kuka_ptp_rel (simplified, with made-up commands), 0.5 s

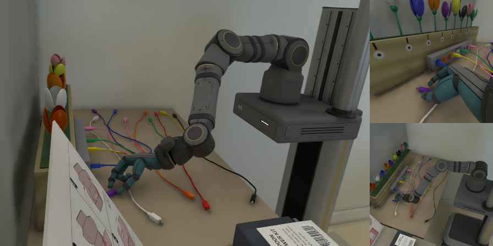R joints -6 83 44 70 46 -62 5, 638 250 17, 66 39 -64, 51 -86 0, 9, tips 12 24 105, 13 55 105, 5 36 62. Torso joints 588. Base. Camera 740 908 413, -34 -88 -33, -94 33 10

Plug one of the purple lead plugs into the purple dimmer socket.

PTP_REL {A1 -0.19, A2 0.29, A3 -0.11, A4 -0.39, A5 -0.04, A6 0.12, A7 0.04}
GRIP(3.0)
SET_thumb({thumb_x 0.3, thumb_y 6.1, thumb_z 0.0})
SET_index({index_x 0.1, index_y -4.4, index_z 0.3})
